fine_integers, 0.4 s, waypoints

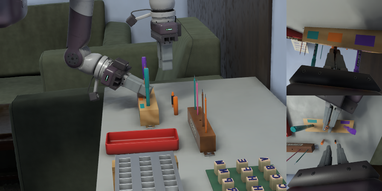R 510 -26 131, 0 0 -100, -4 100 0, 20. L 449 -40 68, 78 -46 -43, 51 86 0, 9. Base. Camera 165 -1286 466, 20 93 -31, 97 -23 -6
50951,-2630,13097,-622,31360,16,1992,44850,-4025,6838,5298,19565,-3392,878,0,0,0

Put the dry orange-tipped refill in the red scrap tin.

45772,-3657,16897,-997,31438,36,1992,44810,-4051,6781,5362,19579,-3418,0,21,-67,3
